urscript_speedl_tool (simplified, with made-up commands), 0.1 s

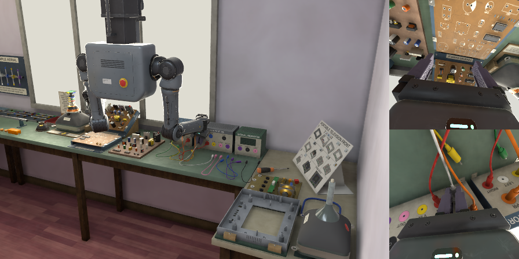R 37 831 2162, -5 89 45, -89 -24 39, 12. L -635 703 2248, 16 92 35, -92 0 40, 94. Base. Camera 887, 0 33 95, 100 0 0

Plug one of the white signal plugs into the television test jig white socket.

right: speedl(in_tool([0.000, 0.000, 0.000, 0.00, 0.00, 0.00]), a=5)
right: rq_move(254)
left: speedl(in_tool([0.000, 0.000, 0.000, 0.00, 0.00, 0.00]), a=5)
left: rq_move(0)
set_base([0.000, 0.000, 0.00])
